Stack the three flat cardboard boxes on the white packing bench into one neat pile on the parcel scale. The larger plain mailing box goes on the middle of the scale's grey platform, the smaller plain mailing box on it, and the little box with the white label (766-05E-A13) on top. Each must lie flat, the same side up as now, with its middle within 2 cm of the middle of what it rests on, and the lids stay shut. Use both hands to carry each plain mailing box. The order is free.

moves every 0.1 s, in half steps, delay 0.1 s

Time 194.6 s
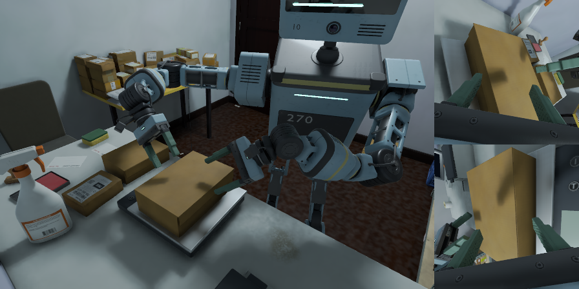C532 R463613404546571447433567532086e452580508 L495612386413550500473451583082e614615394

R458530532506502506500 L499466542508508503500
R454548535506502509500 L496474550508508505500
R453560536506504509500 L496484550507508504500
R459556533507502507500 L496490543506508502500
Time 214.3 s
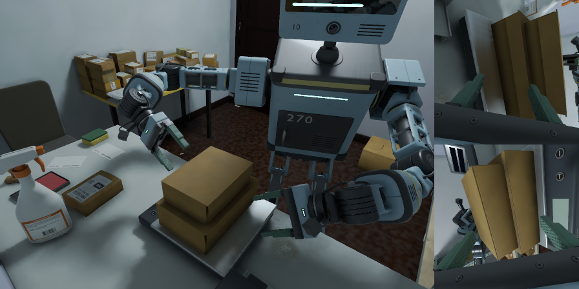C532 R472608397565553446456585529110e452581503 L524626359418548532480424562076e633611383

R490510501503500495500 L503528495506502499500
R496504500 L501512498
R498502499501500498500
R500500500
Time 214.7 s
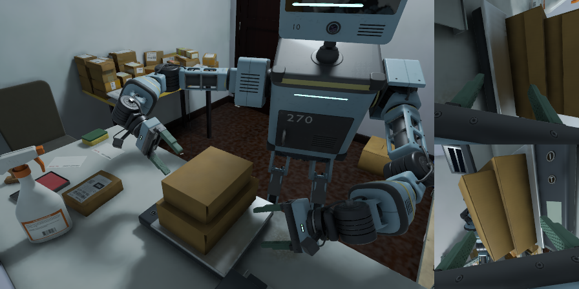C532 R469610397568550447460586531110e452582501 L525633358419547535480422559076e631613385

hold
L500500500500500500471
L500506500
L497512501
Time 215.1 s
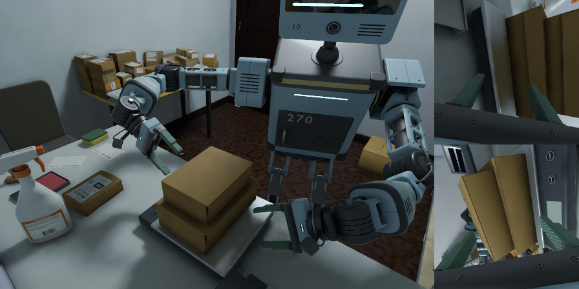C532 R469610397568550447461587531110e452582501 L525633358419547535480422559069e631613385

L492522505
L490526508
L485526512
L480522516
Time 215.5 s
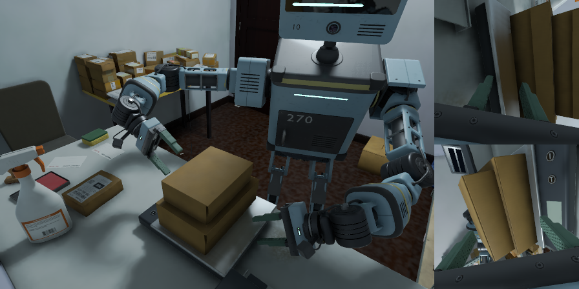C532 R469610397568550447461587531110e452582501 L523637359419547535480422559047e630614386

L474514519
L470506521
L461498532500500500500
L449496543
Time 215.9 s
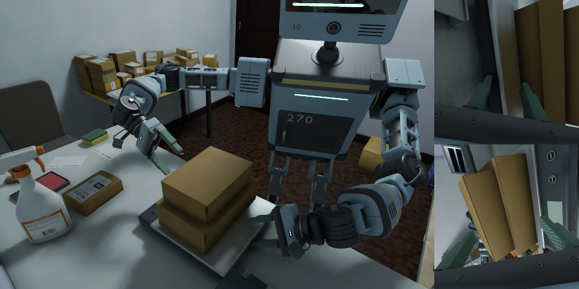C532 R469610397568550447460586531110e452582501 L520641361419548534479422559048e627615387

L439494551
L439496551
L440496552
L441496550
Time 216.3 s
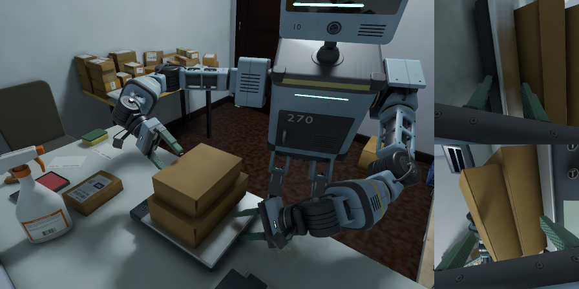C532 R469610397568550447460586531110e452582501 L511641367420549533478423560048e621615389

L446494546
L451494542
L461496534
L472496529
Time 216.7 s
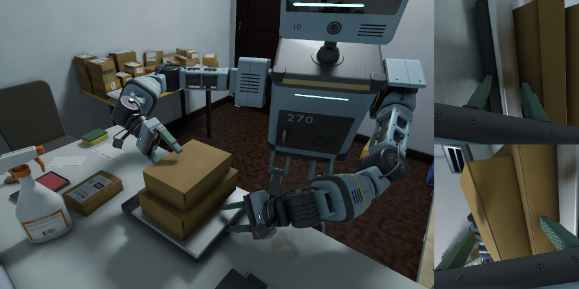C532 R469610397568550447460586531110e452582501 L503641373420549533478423560048e615614392

L478496524
hold
hold
hold
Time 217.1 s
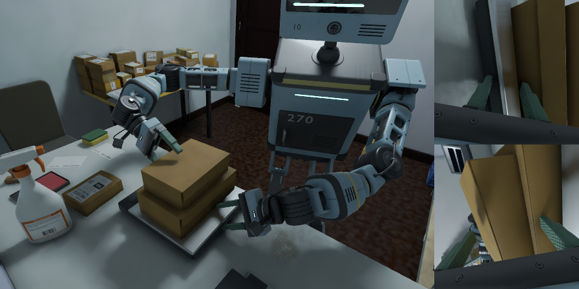C532 R469610397568550447460586531110e452582501 L501641375419549533478423560048e613613393

hold
hold
R496500502 L496496509
R494498506 L498496506
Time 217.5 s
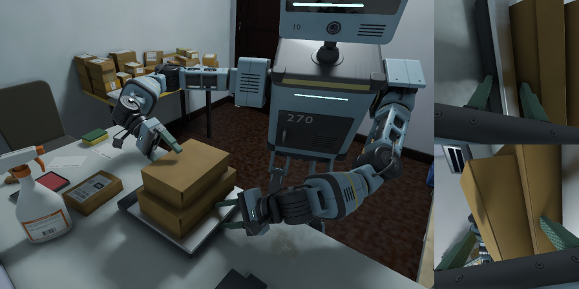C532 R469610397568550447460586531110e452582501 L501640375419548534479423559047e613613394

R489490510 L504496500
R486480510 L512492493
R480472509500500504500 L519480486
R476470508500500507500 L522466484
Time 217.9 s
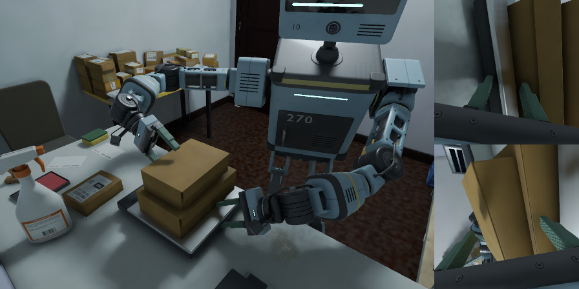C532 R467608399568550447461587531110e452581502 L502640375419548535480422559047e614614393

R467478510501502513500 L527460484
R459488509501506520500 L530460483
R448504507502506527500 L535462482
R441520507501506532500 L539470480
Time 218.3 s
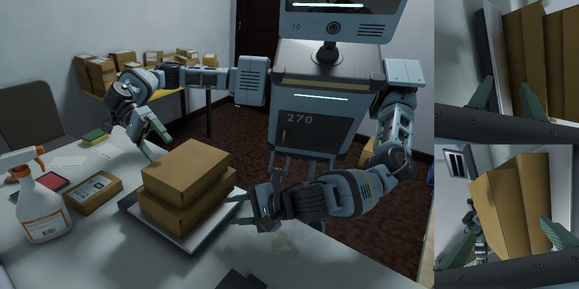C532 R460603401562557446453582532110e452580503 L507632371419547535480422559047e620612389

R436532507502508534500 L537482479
R432536506501510536500 L531492485
R432536506502508537500 L523498491
R431536508502508537500 L513500494
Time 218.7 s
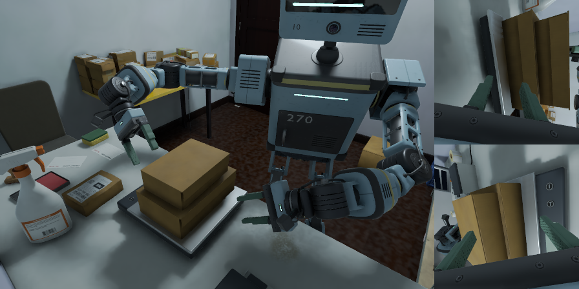C532 R446609402542571443436568536110e452580504 L515627367419547535480422559047e627611385

R432536506501508539500
R431536508501508539500 L501502498
R431534508501508536500
R431532508501510536500
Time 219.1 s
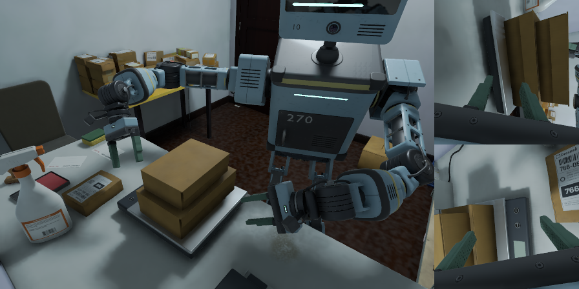C532 R431617404517580443422546542110e452581506 L517627366419547535480422559047e628611385

R431532508501510539500
R432530509501508539500
R435530508501508536500
R438528508500508533500
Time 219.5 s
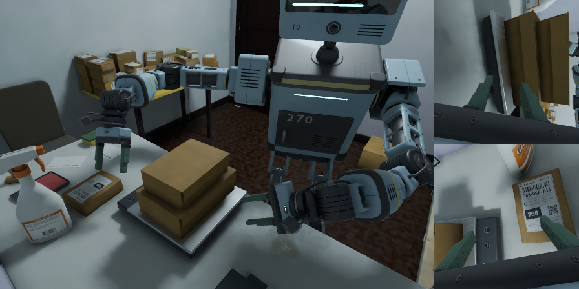C532 R416624406490582443415523548110e452582507 L517627366419547535480422559047e628611385

R446524506500506529500
R456520505502506523500
R472514503502504516500
R482508503501502510500
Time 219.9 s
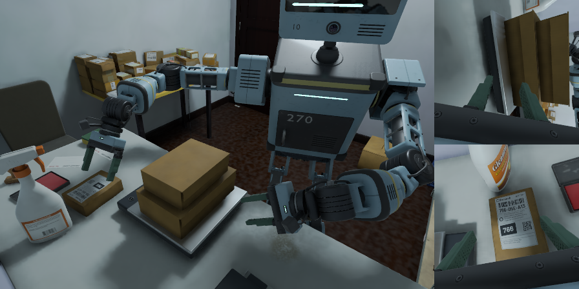C532 R404630407470578445415504552110e452583507 L517627366419547535480422559047e628611385

hold
hold
hold
R499504497
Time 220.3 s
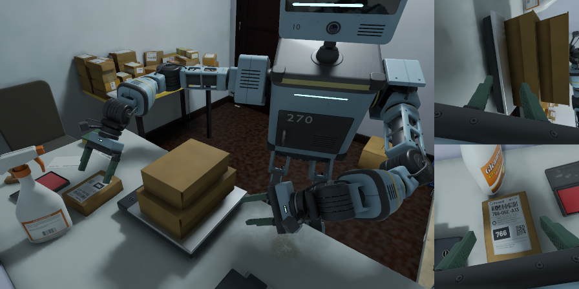C532 R402631407466577446415500553110e452583507 L517627366419547535480422559047e628611385

R498512496499502502500
R494520494
R494526491
R494528491
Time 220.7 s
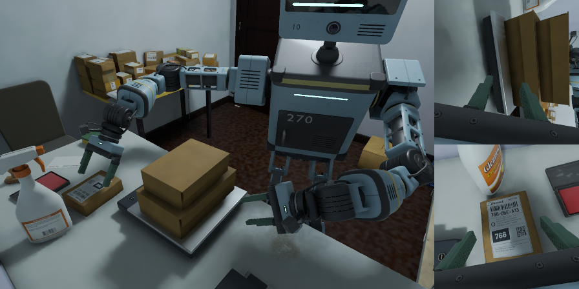C532 R401634406465576446416500554110e452583506 L517627366419547535480422559047e628611385

R495528492
R497520493
R498516496
hold
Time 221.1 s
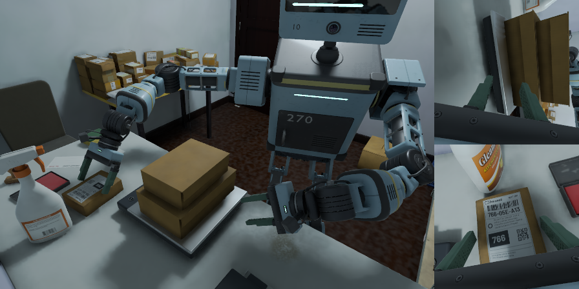C532 R400639405465576446416500554110e452583503 L517627366419547535480422559047e628611385

hold
hold
R497508498
R496516495
R497520493 L500500500
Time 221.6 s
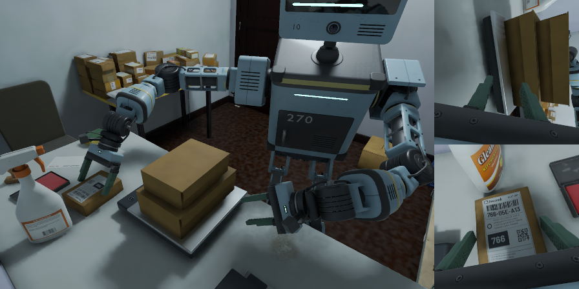C532 R400640404465576446416500554110e452583502 L517627366419547535480422559047e628611385

R496518495
R497512498
hold
hold
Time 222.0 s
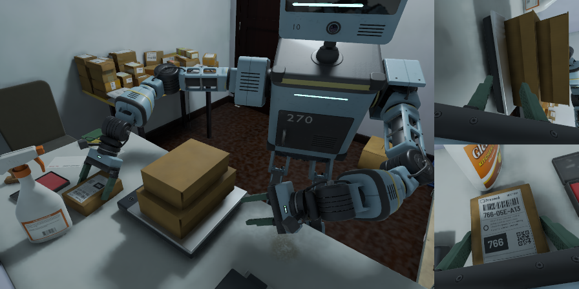C532 R399644403465576446416500554110e451583500 L517627366419547535480422559047e628611385

hold
R500500500500500500496
hold
R500500500500500500496
hold
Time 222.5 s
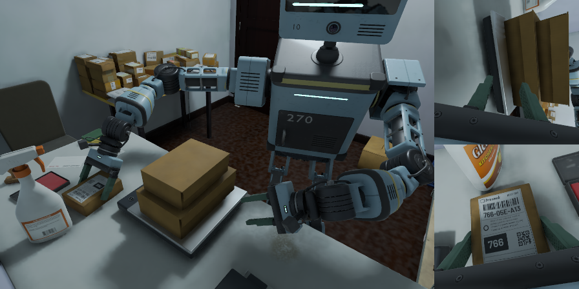C532 R399644403465576446416500554106e451583500 L517627366419547535480422559047e628611385

hold
hold
R500500500500500500506
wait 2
R500494500
R503484499
R504466498
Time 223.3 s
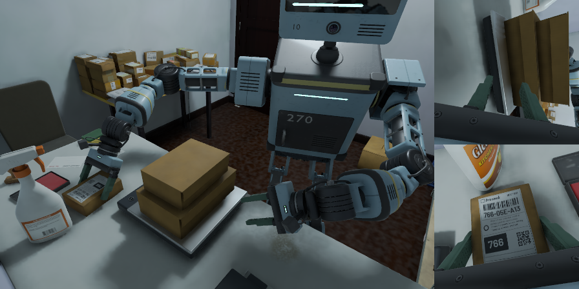C532 R399644403465576446416500554105e451583500 L517627366419547535480422559047e628611385

R504450498
R507430500
R510416499
R509404497
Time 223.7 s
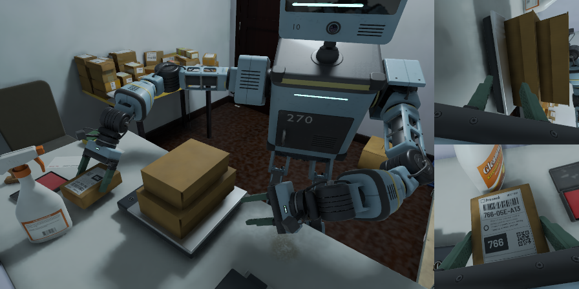C532 R400634403465576446416500554105e452581502 L517627366419547535480422559047e628611385

R512400496
R512398496
R515400495500502500500
R523412494
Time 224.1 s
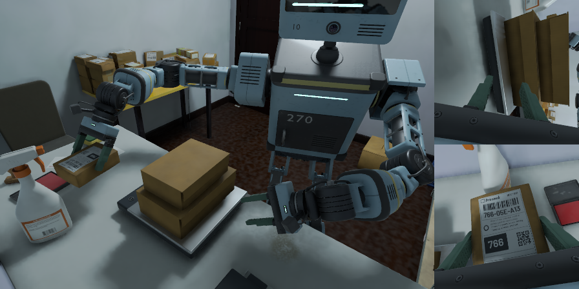C532 R403612403465576446416500554105e452578503 L517627366419547535480422559047e628611385

R537426491
R553446489
R566462486500502500500
R582480484
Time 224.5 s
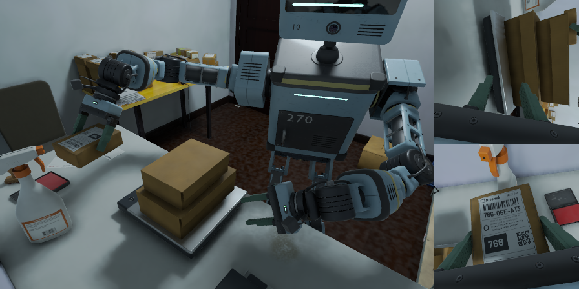C532 R411596401465576446416500554105e452573502 L517627366419547535480422559047e628611385

R594494480498502499500e499500494
R600500478e499500490
R601504480500502500500
R601502480500502500500
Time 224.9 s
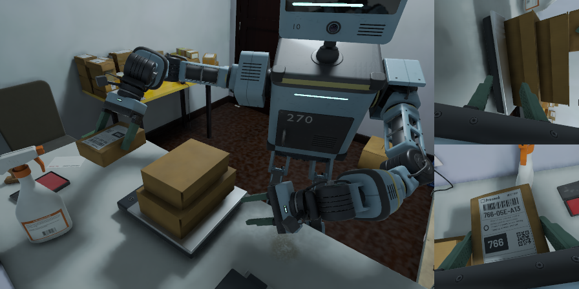C532 R430594397464576446417500556105e452572501 L517627366419547535480422559047e628611385

R601502480
R600502481500502500500
R600504481
R597502479500502500500e510472452
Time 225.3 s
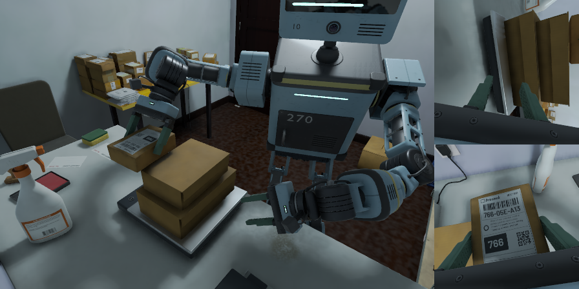C532 R452595392463576447418500558105e453568494 L517627366419547535480422559047e628611385

R591502480e511476450
R576502485
R562498488498502499500
R543500492
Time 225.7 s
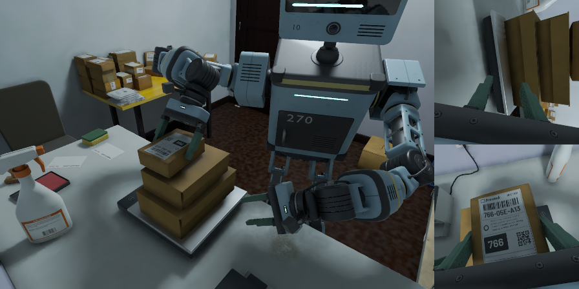C532 R471595388462576448419499558105e455562484 L517627366419547535480422559047e628611385

R527500496
R511500498
hold
hold
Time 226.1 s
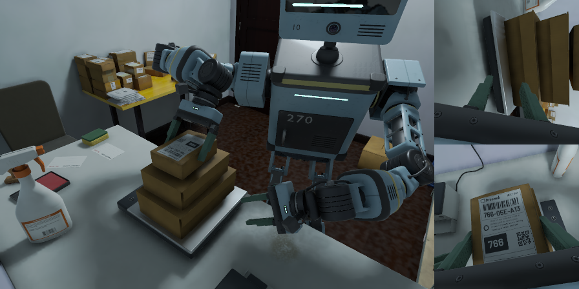C532 R478595387462576448419500559105e457559480 L517627366419547535480422559047e628611385

R501502503
R502504504
R503508507
R503510507
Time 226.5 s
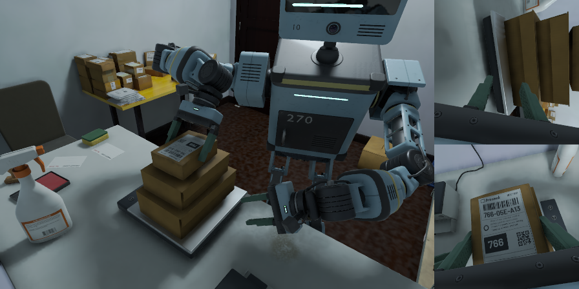C532 R478596387462576448419500559105e457559480 L517627366419547535480422559047e628611385

R502510504
R502506501
hold
R500504500
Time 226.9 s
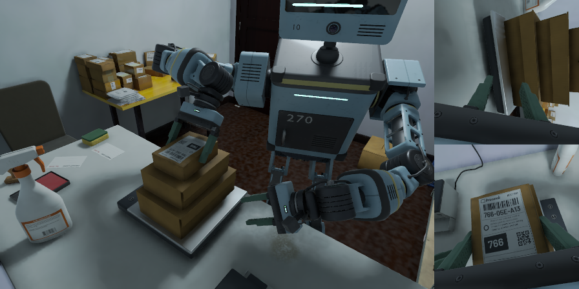C532 R478598388461576448419499559105e457560480 L517627366419547535480422559047e628611385

hold
hold
R500506500501500498510
hold
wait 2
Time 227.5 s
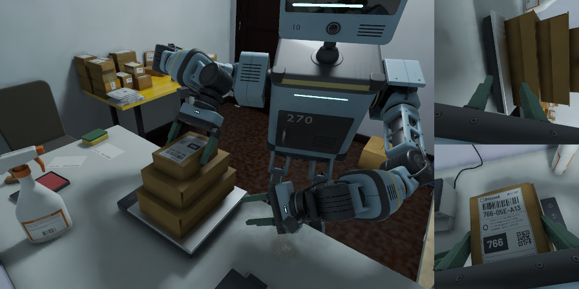C532 R478598388462576448419500559110e457560480 L517627366419547535480422559047e628611385

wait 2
R502494501 L506496499500500500540
R502486504 L511492498500500500540
R504474505 L520486494500500500540
R506462506 L529482492500500500540
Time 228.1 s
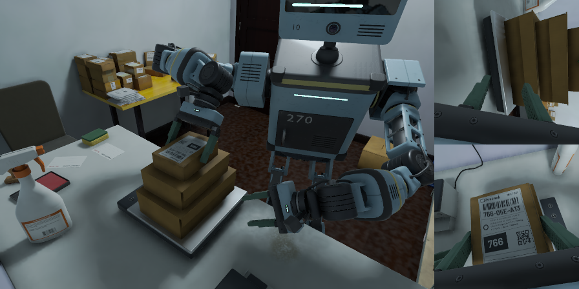C532 R479597388462577448419500559110e457559481 L518626366419547535480422559062e629611384

R508448510 L537476491500500500534
R510438511e505482503 L539474492
R511430512e507480500 L534476491
R515430514 L529480492
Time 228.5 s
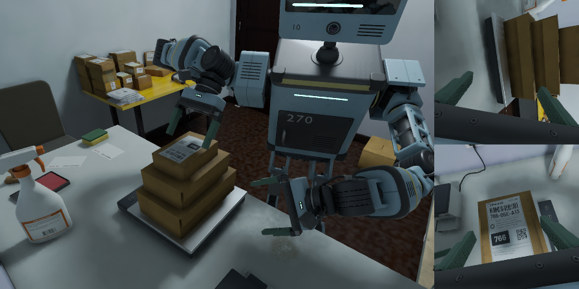C532 R480586390462576448419500559110e458556482 L525622364419547535480422559110e636610382

R524440518 L520488494
R534450522 L512492496
R535464523
R532478521
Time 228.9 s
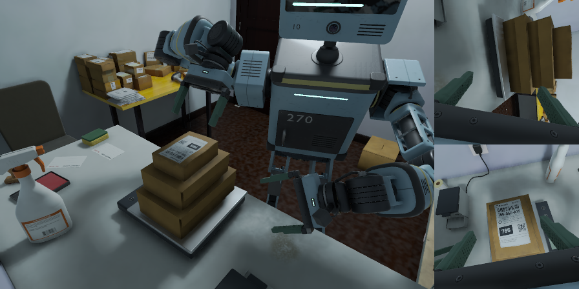C532 R486573394462576448419500559110e460550482 L530619363419547535480422559110e640609381

R525490516 L500502500
R518498512
R510500506
R503500502
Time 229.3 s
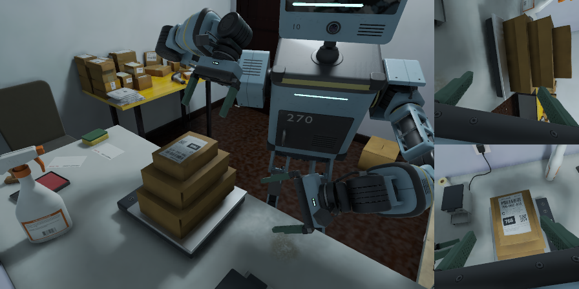C532 R491570398462576448419500559110e462546482 L530619363419547535480422559110e640609381

hold
hold
hold
hold
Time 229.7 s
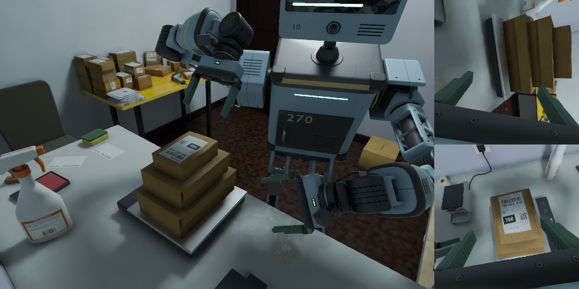C532 R492570398462576448419500559110e462546482 L530619363419547535480422559110e640609381

hold
hold
hold
hold
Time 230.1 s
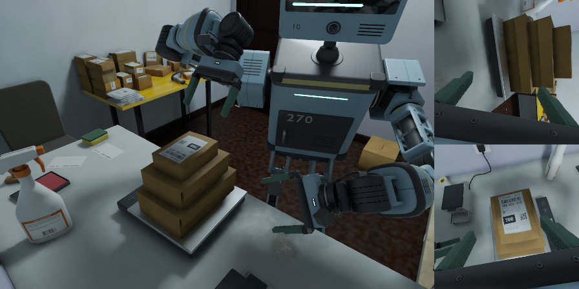C532 R492570398462576448419500559110e462546482 L530619363419547535480422559110e640609381

done
